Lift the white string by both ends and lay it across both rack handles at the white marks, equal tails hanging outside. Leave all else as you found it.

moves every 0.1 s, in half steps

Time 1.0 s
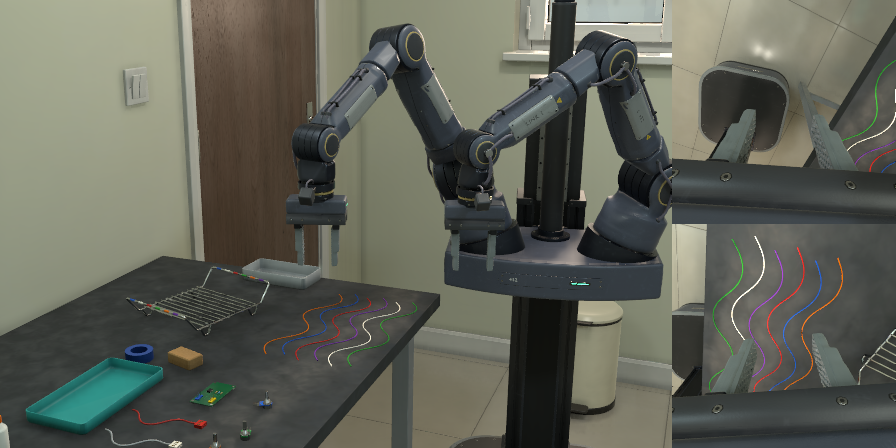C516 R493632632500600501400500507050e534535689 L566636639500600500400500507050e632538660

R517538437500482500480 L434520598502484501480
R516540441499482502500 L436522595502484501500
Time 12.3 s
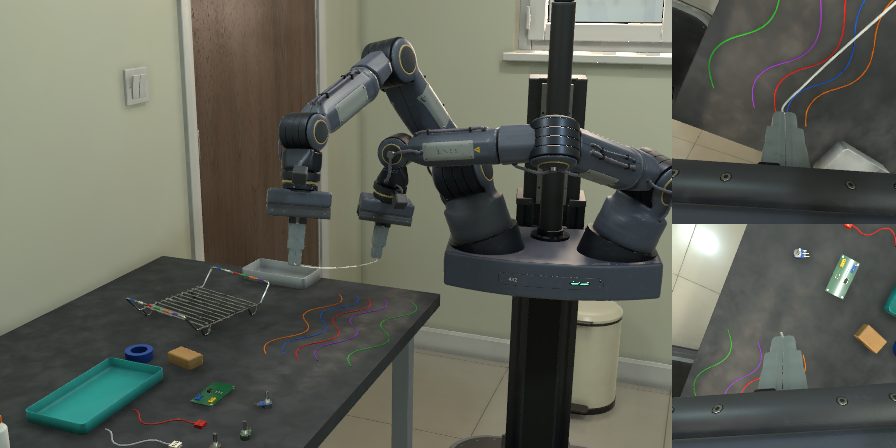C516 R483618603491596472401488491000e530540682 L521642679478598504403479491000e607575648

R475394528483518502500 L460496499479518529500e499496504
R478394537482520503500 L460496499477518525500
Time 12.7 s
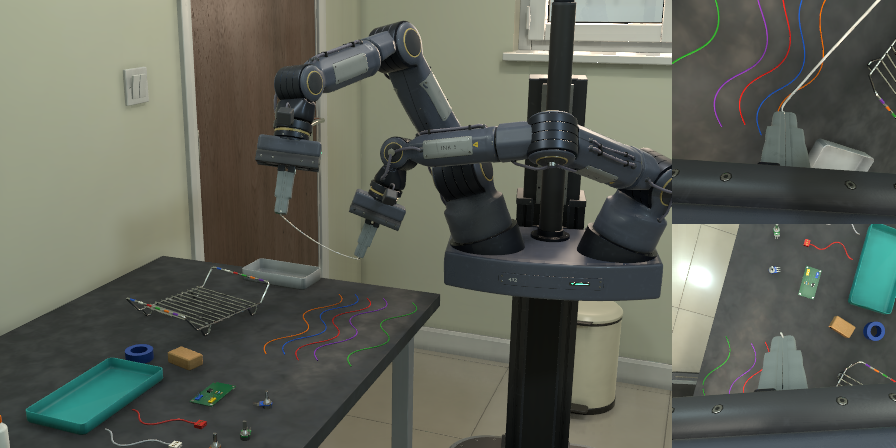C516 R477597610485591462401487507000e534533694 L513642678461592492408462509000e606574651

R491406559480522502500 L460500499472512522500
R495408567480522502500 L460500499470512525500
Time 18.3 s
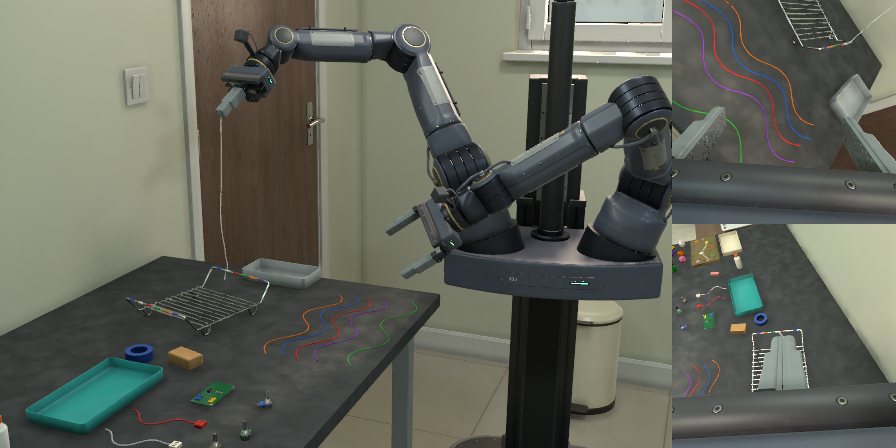C516 R440568697448556435422499562000e544540761 L532635661420558513478450584110e640557631

R488506483
R493510489
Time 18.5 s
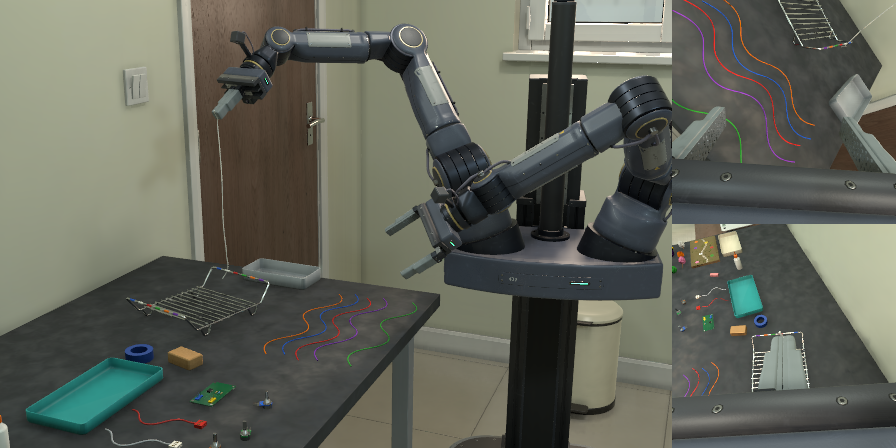C516 R438569695448556435422499562000e543540760 L532635661420558513478450584110e640557631

R499510494
R503510500
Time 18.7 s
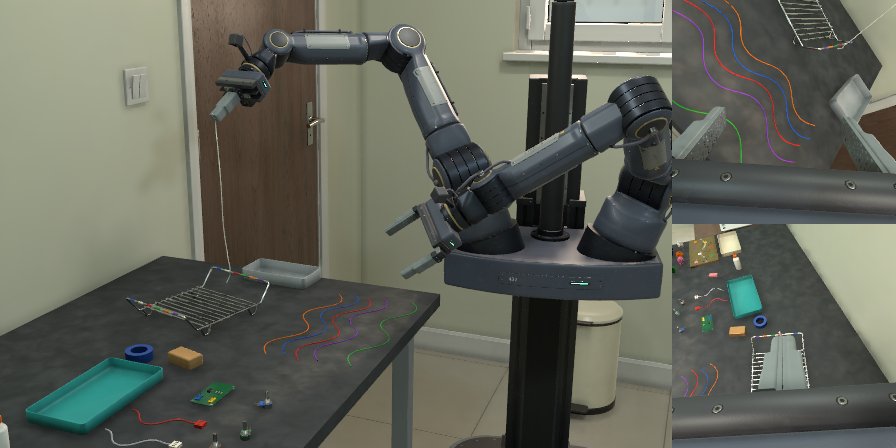C516 R438570694448556436422499562000e542540759 L532635661420558513478450584110e640557631

hold
hold
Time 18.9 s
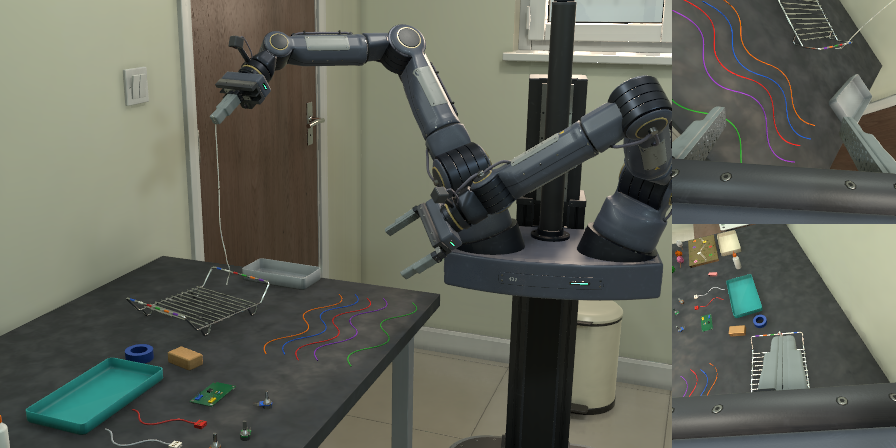C516 R438571694448556436422499562000e542540760 L532635661420558513478450584110e640557631

hold
hold
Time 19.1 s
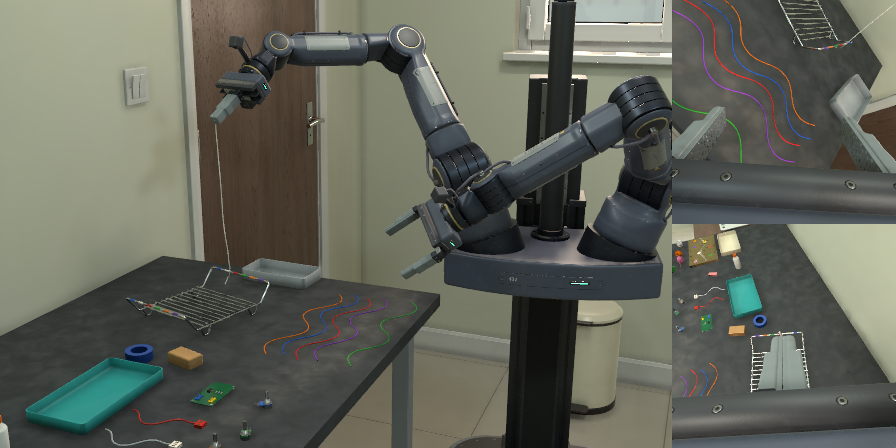C516 R438571694448556436422499562000e542540760 L532635661420558513478450584110e640557631

hold
hold
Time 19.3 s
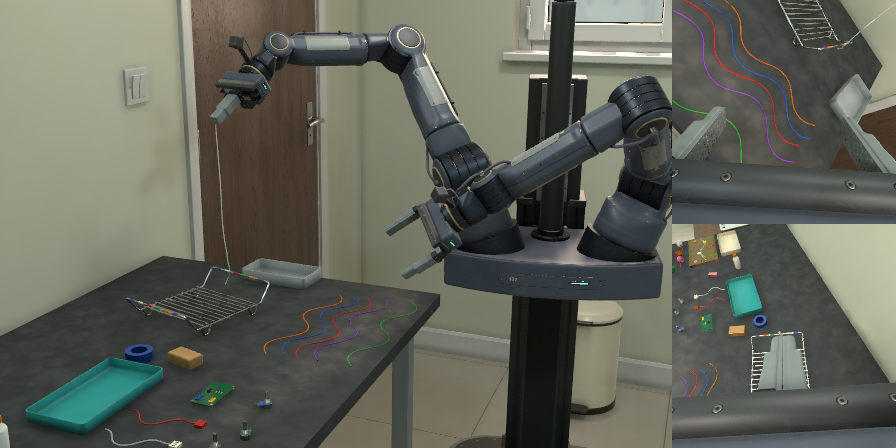C516 R438571694448556436422499562000e542540760 L532635661420558513478450584110e640557631

hold
hold
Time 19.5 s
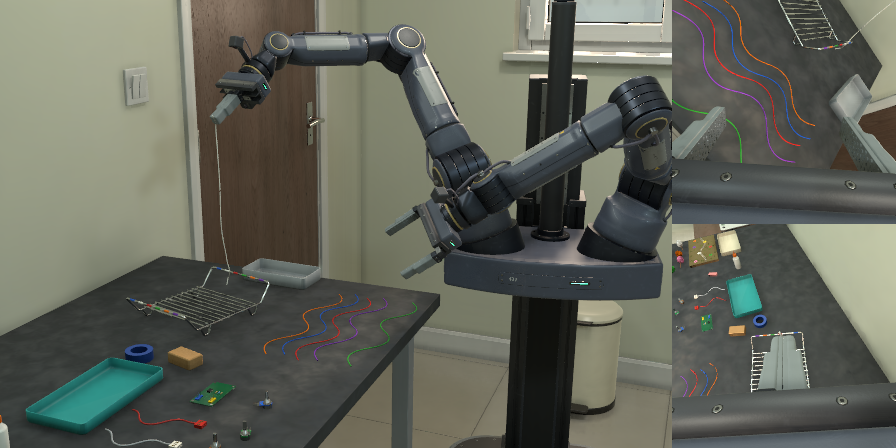C516 R438571694448556436422499562000e542540760 L532635661420558513478450584110e640557631

hold
hold
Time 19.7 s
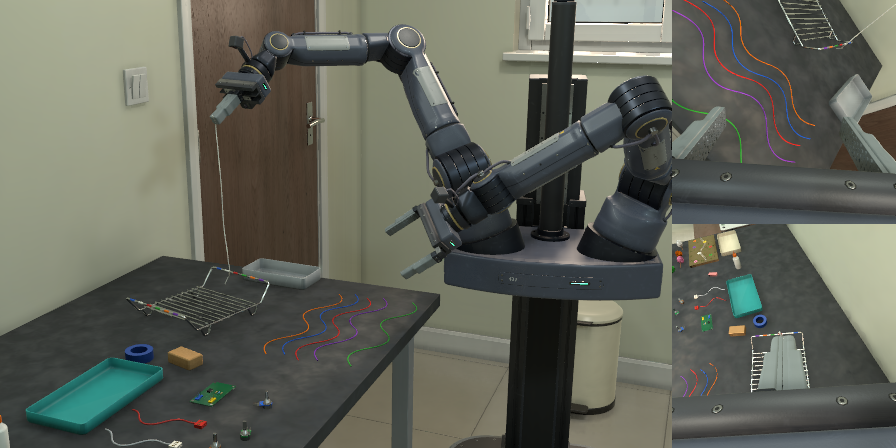C516 R438571694448556436422499562000e542540760 L532635661420558513478450584110e640557631

hold
hold
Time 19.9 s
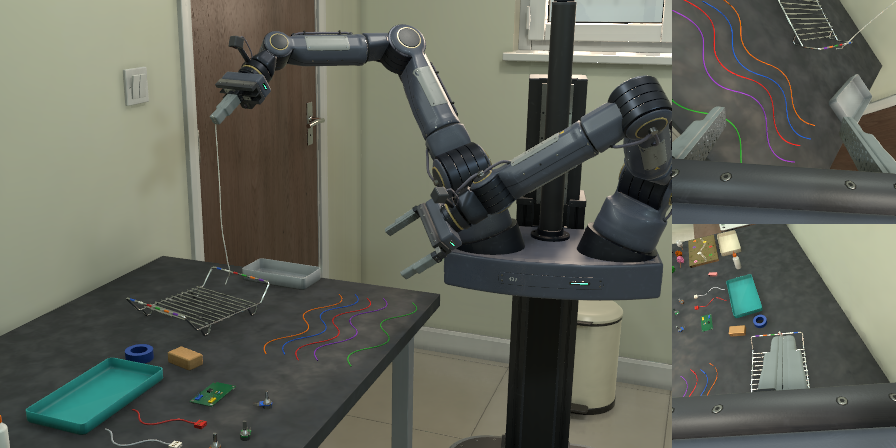C516 R438571694448556436422499562000e542540760 L532635661420558513478450584110e640557631

hold
hold
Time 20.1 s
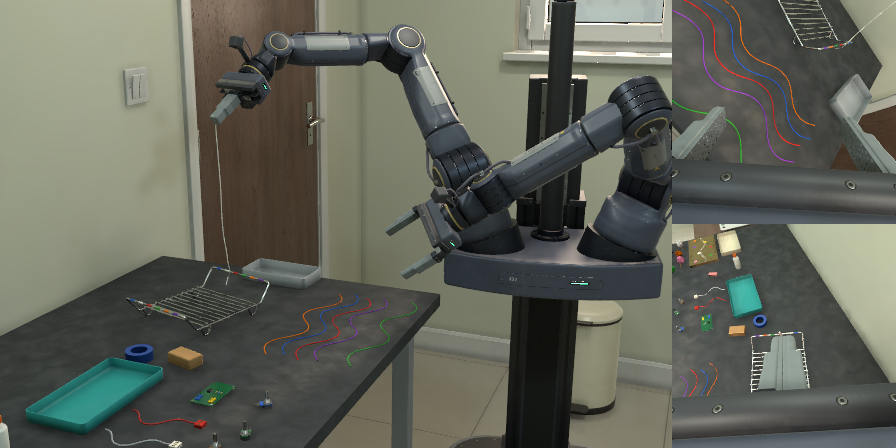C516 R438571694448556436422499562000e542540760 L532635661420558513478450584110e640557631

hold
hold
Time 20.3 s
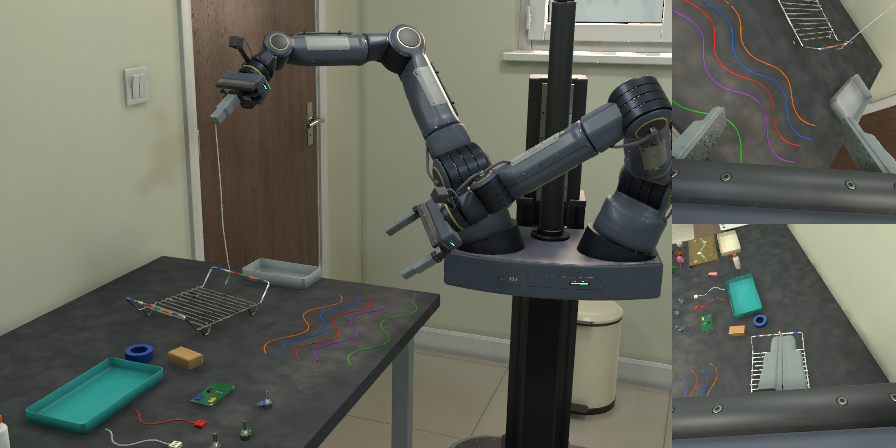C516 R438571694448556436422499562000e542540760 L532635661420558513478450584110e640557631

hold
hold
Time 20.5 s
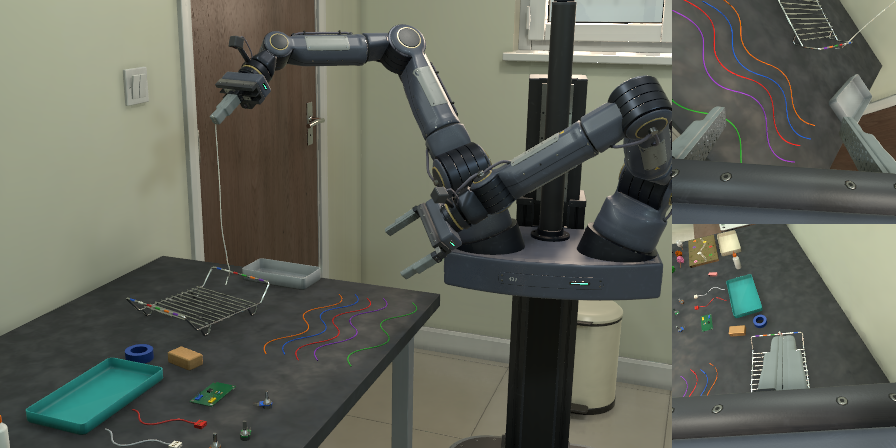C516 R438571694448556436422499562000e542540760 L532635661420558513478450584110e640557631

hold
hold
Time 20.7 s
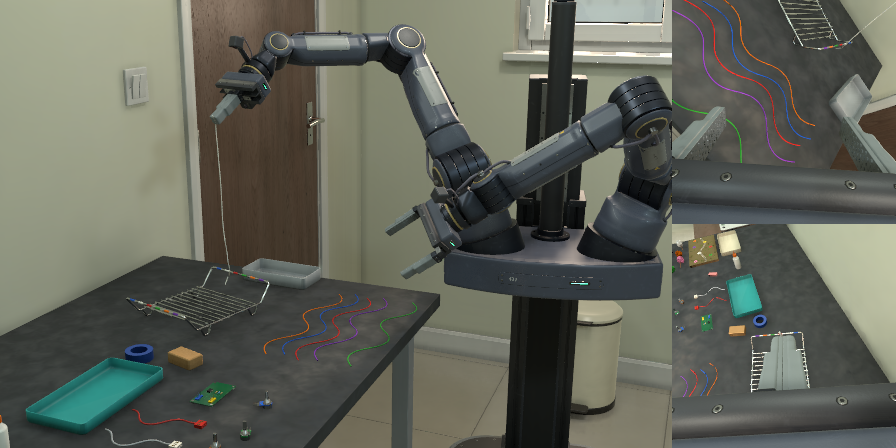C516 R438571694448556436422499562000e542540760 L532635661420558513478450584110e640557631

hold
hold
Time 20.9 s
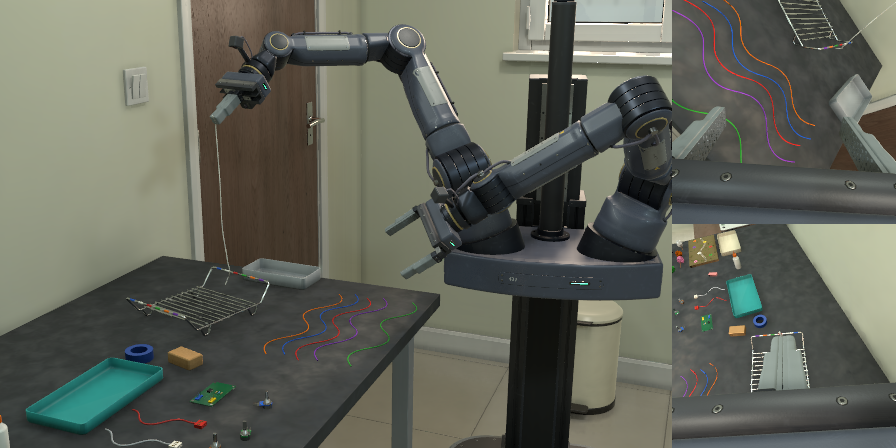C516 R438571694448556436422499562000e542540760 L532635661420558513478450584110e640557631

hold
hold
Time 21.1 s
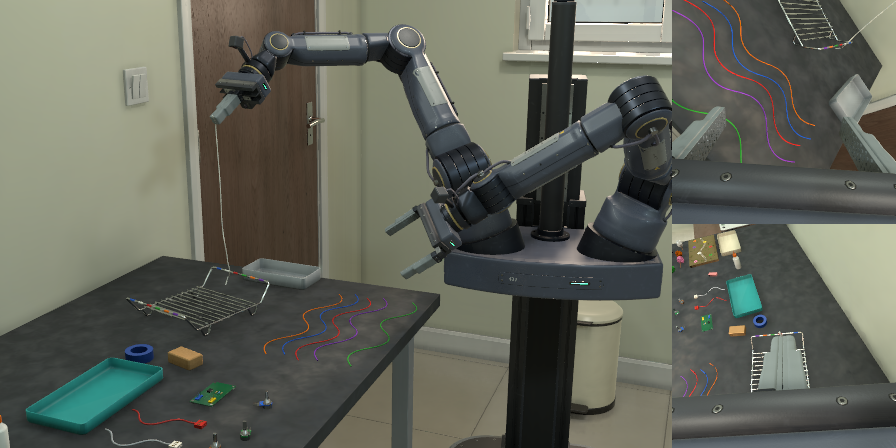C516 R438571694448556436422499562000e542540760 L532635661420558513478450584110e640557631

hold
hold
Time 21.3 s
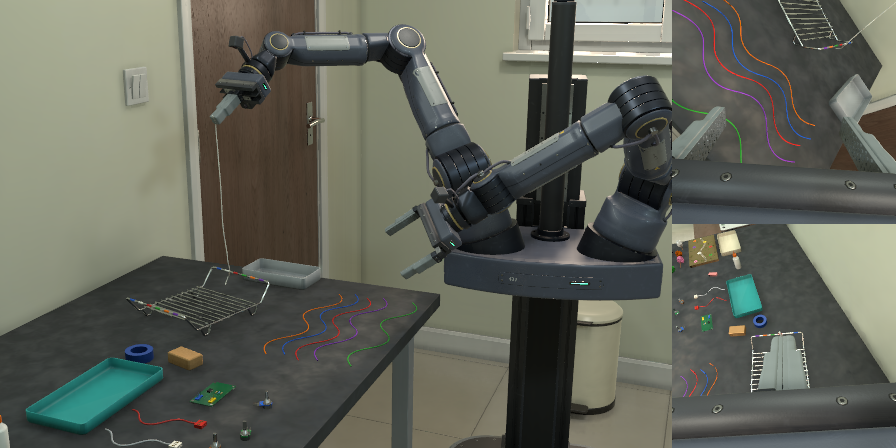C516 R438571694448556436422499562000e542540760 L532635661420558513478450584110e640557631

hold
hold
hold
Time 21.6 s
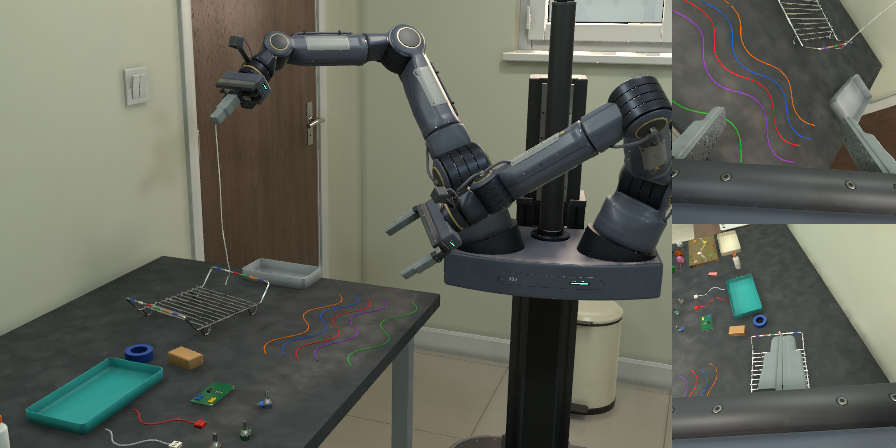C516 R438571694448556436422499562000e542540760 L532635661420558513478450584110e640557631

hold
R502498501
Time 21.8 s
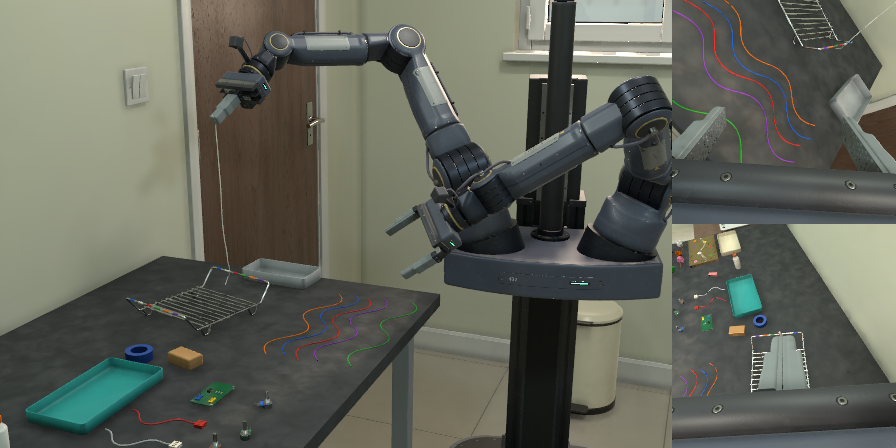C516 R438571694448556436422499562000e542540760 L532635661420558513478450584110e640557631

R500502503
R497506503
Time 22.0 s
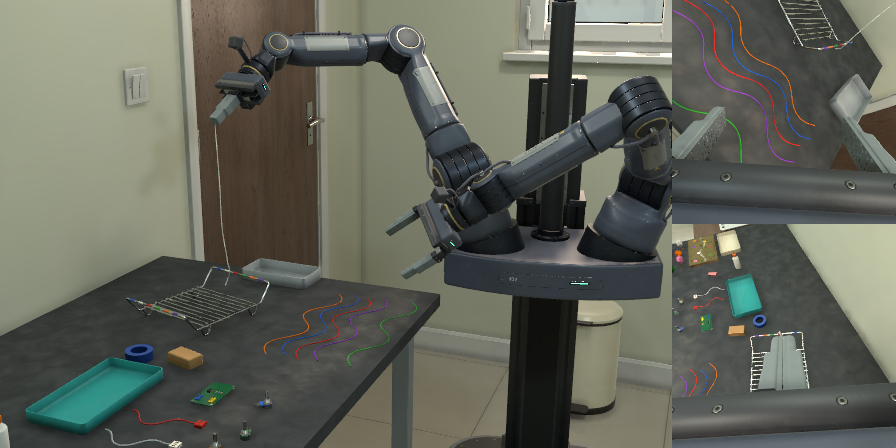C516 R438572694448556436422499562000e542540760 L532635661420558513478450584110e640557631

R496512502
R494516498503502500500
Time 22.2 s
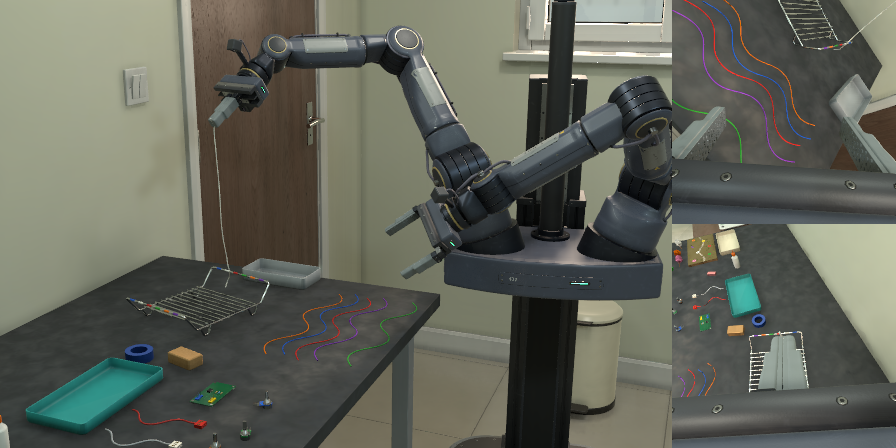C516 R436574694448557436422499563000e540541759 L532635661420558513478450584110e640557631

R489520488
R485522477504502498500
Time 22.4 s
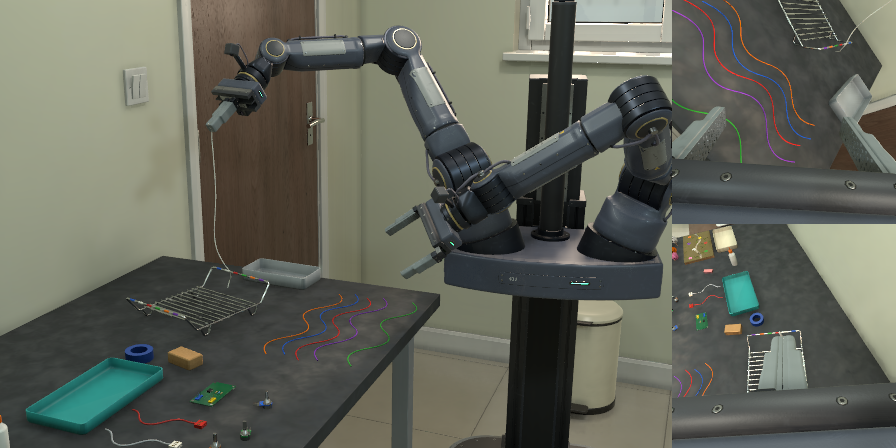C516 R435576693448557437422499563000e539541759 L532635661420558513478450584110e640557631

R477520468504502498500
R472518462507504498500
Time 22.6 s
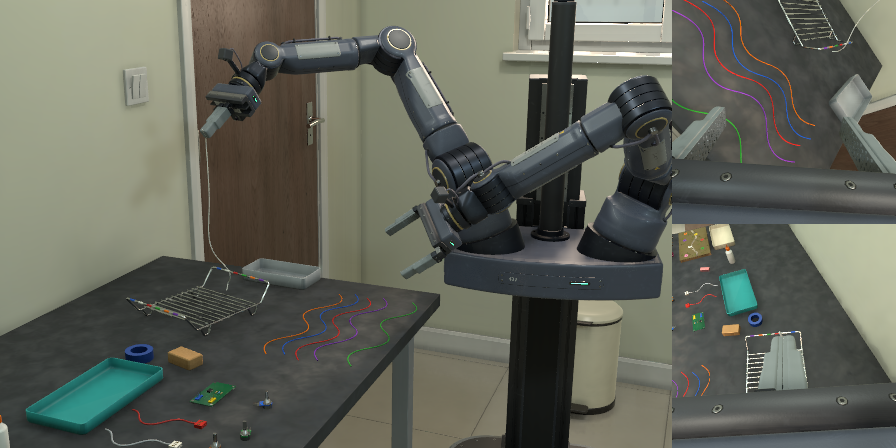C516 R431579688448560439423498564000e534540754 L532635661420558513478450584110e640557631

R467520455507504498500
R463522450508504499500
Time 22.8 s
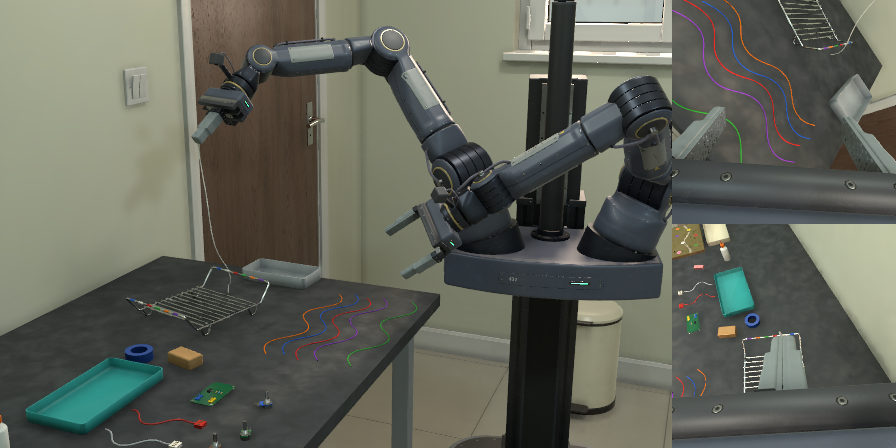C516 R428581684448561440423497564000e532540751 L532635661420558513478450584110e640557631

R459534446510504498500
R458546443510504498500
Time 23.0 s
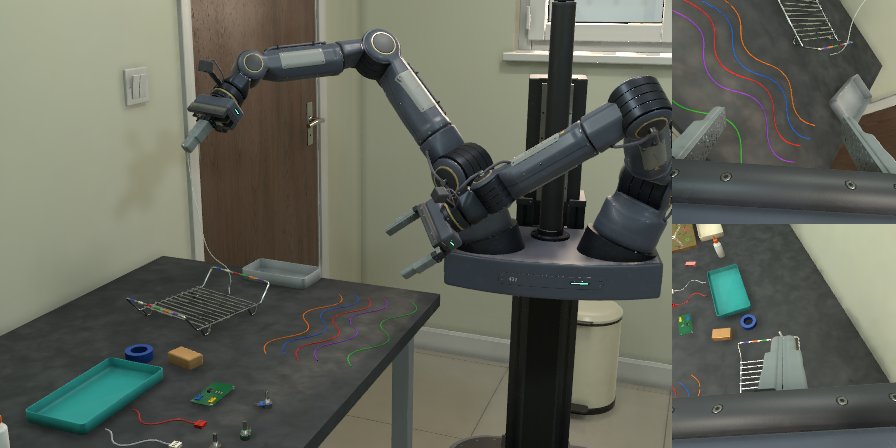C516 R423585678448564443424496565000e526542746 L532635661420558513478450584110e640557631

R460560445510506498500
R462572449512506497500
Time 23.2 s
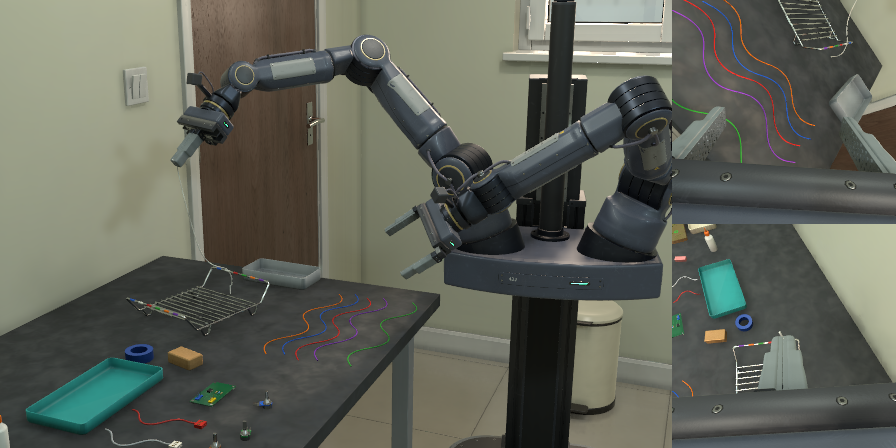C516 R419592672448566447425494566000e520545742 L532635661420558513478450584110e640557631

R465582454512506497500
R471586459512506497500
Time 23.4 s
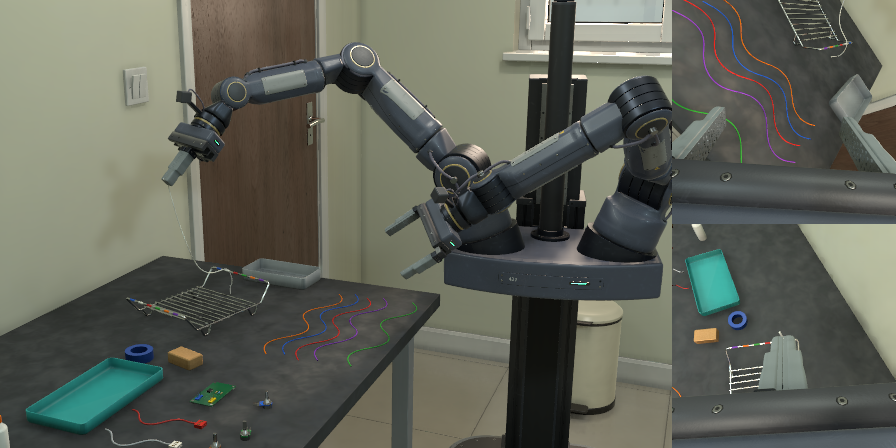C516 R415601667448570451426492567000e514548737 L532635661420558513478450584110e640557631

R472588462512506497500
R472588462512504497500e447556460
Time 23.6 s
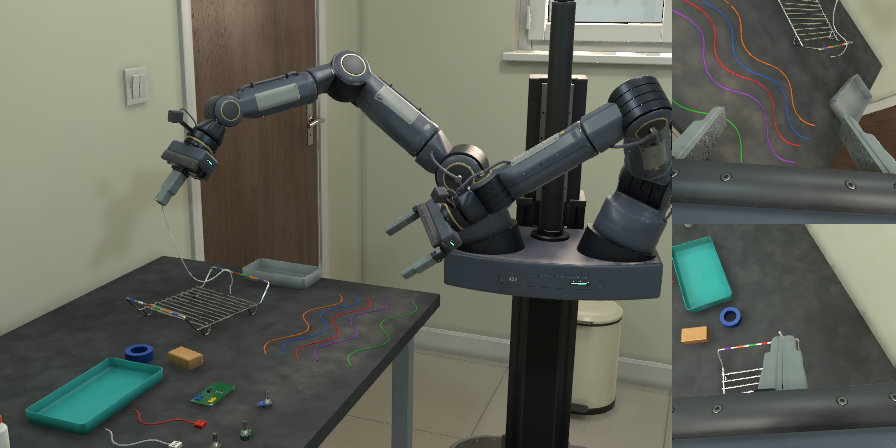C516 R412610662448572455427490568000e509553732 L532635661420558513478450584110e640557631

R470588461511504499500e444570465
R469588459511506499500e444580465
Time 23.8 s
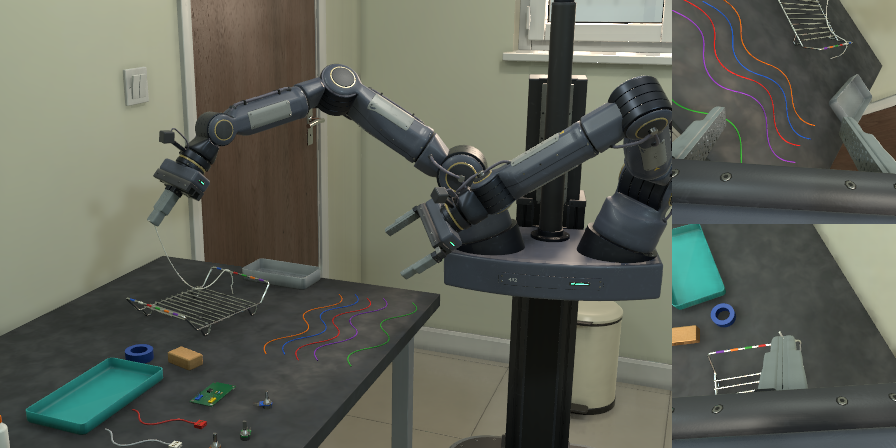C516 R408620658448574459428487569000e503560729 L532635661420558513478450584110e640557631

R471586459511506496500e449582459
R473582463510504498500e456578452
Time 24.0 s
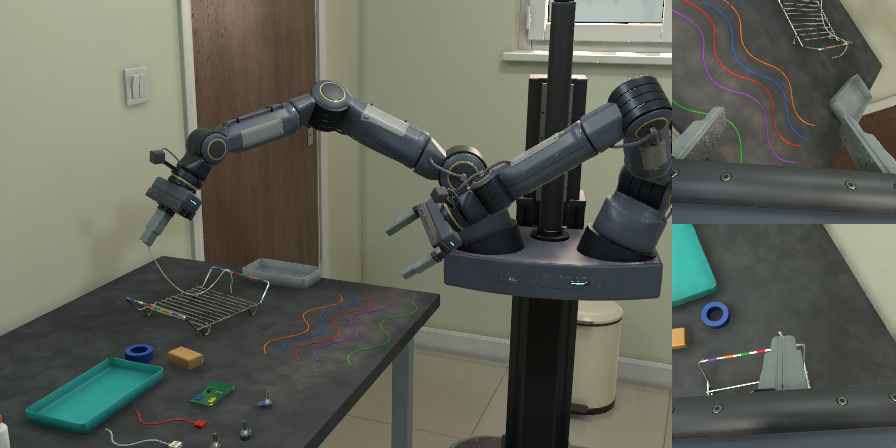C516 R405629653448577463429486569000e498568724 L532635661420558513478450584110e640557631

R475578464511504499500e463580450
R477570468511504499500e470576448
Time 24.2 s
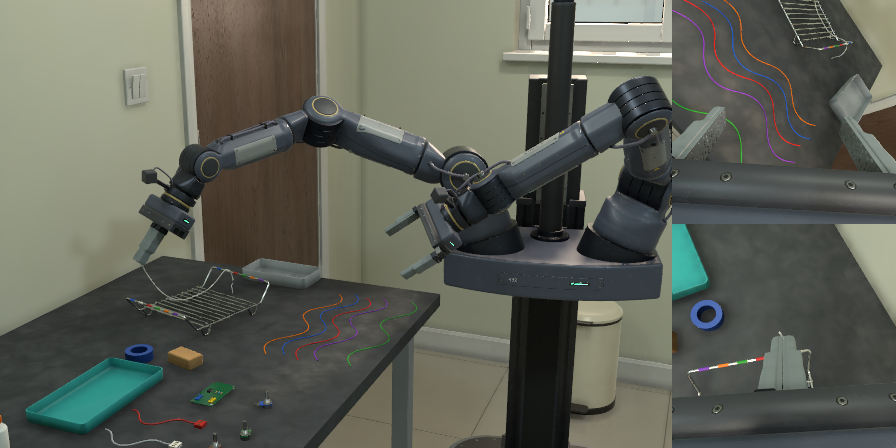C516 R402637649448579467430483570000e494576719 L532635661420558513478450584110e640557631

R476564466508504499500e475578442 Le495494506
R475556467508502499500e483576435
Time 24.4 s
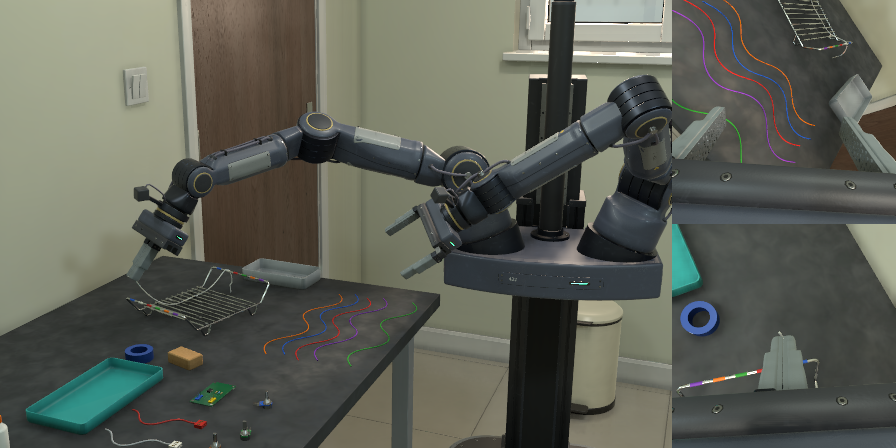C516 R399644646448580470431482570000e491584713 L532635661420558513478450584110e640557631

R477548471508502499500e492566430
R482544475506502499500
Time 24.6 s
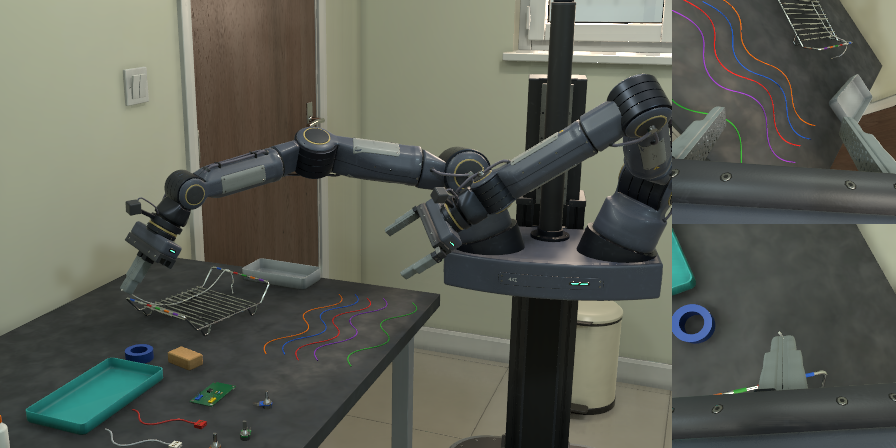C516 R397649643449581472431480570000e490591706 L532635661420558513478450584110e640556631

R491542485506502499500
R498540496506502499500
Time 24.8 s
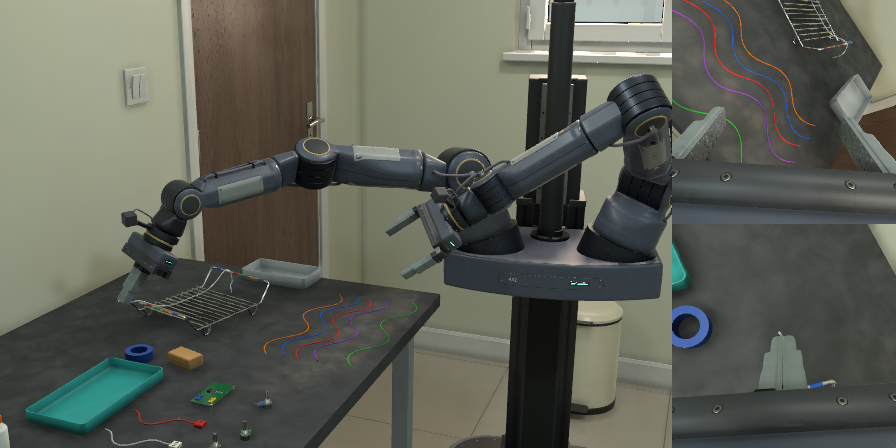C516 R396654641449582474431479570000e491596701 L532635661420558513478450584110e640556631

R503534505504502501500
R508528509504502501500
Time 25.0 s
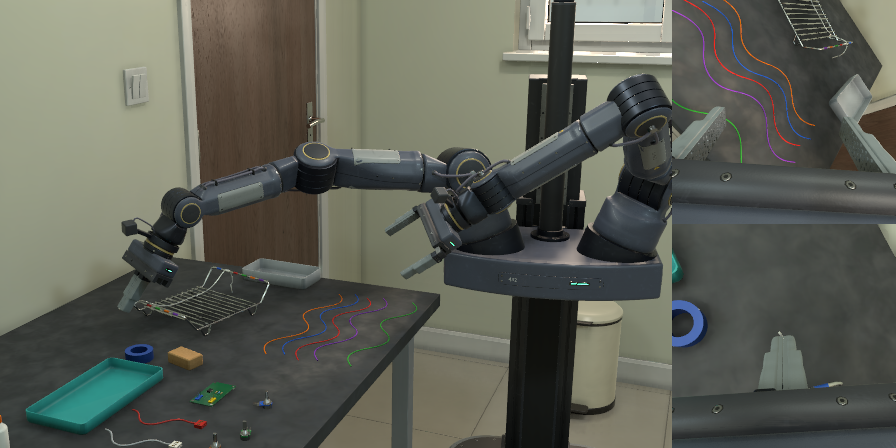C516 R396658642449582476432478570000e491598699 L532635661420558513478450584110e640556631

R510522513
R510516510503500500500
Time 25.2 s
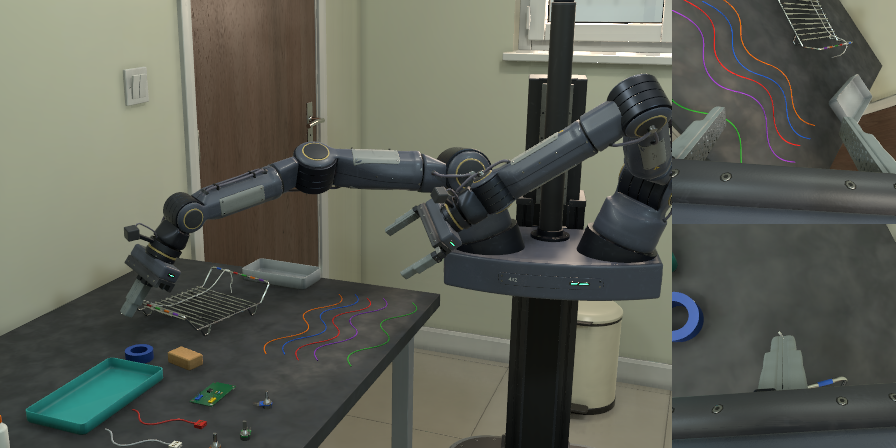C516 R397661643449583477432477570000e490598701 L532635661420558513478450584110e640556631

R508508509
R506504505e497510503
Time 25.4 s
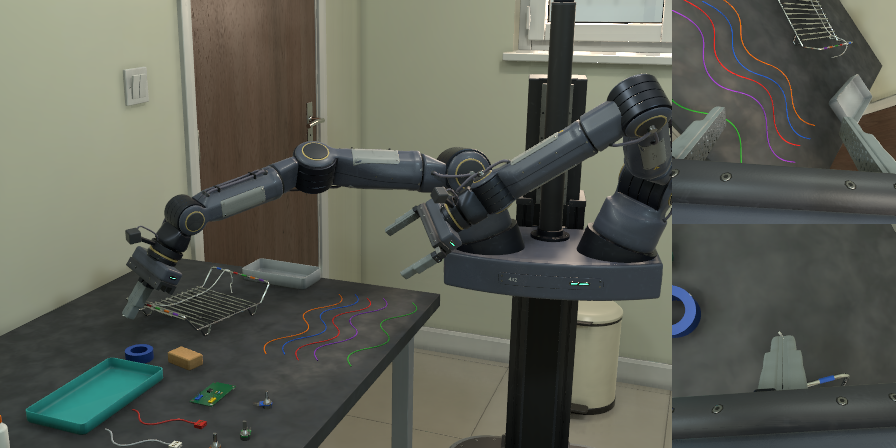C516 R397661643449583478432477569000e490598701 L532635661420558513478450584110e640556631

Re497512500
hold
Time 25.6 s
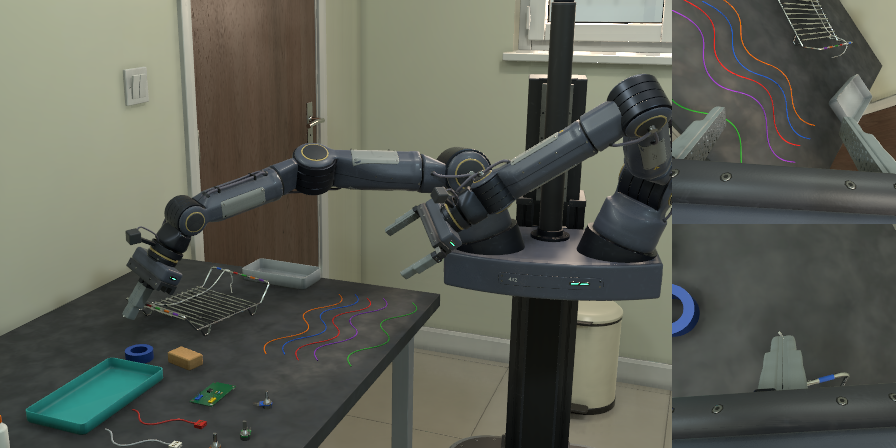C516 R397662643449583478432477569000e490599702 L532635661420558513478450584110e640556631

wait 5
R504496501500500500518
hold
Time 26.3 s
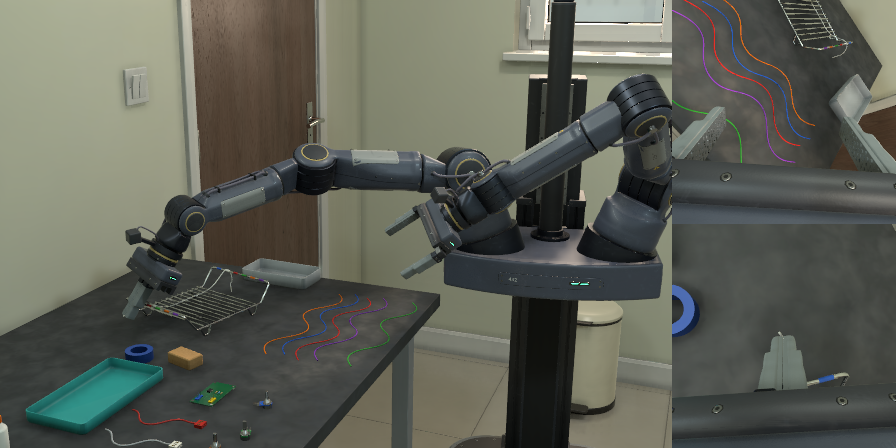C516 R397661643449583478432477569000e490599702 L532635661420558513478450584110e640556631

hold
hold
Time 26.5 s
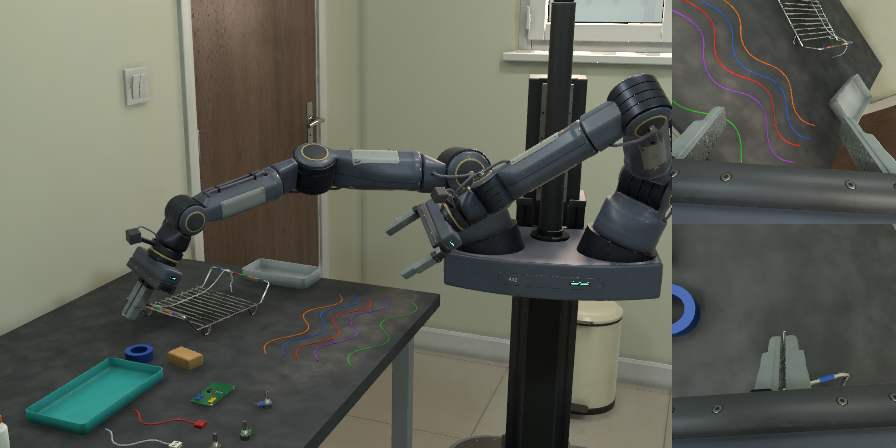C516 R397661643449583478432477569010e490599702 L532635661420558513478450584110e640556631

hold
hold
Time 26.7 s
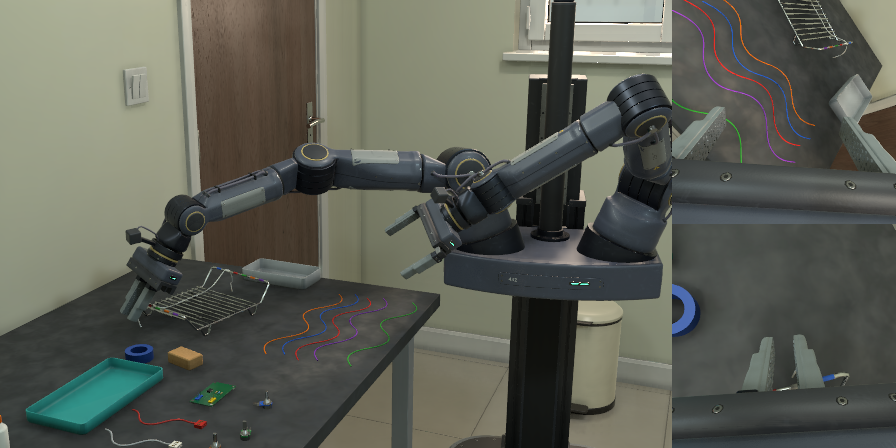C516 R397661643449583478432477569018e490599702 L532635661420558513478450584110e640556631

R503494503
R506486502
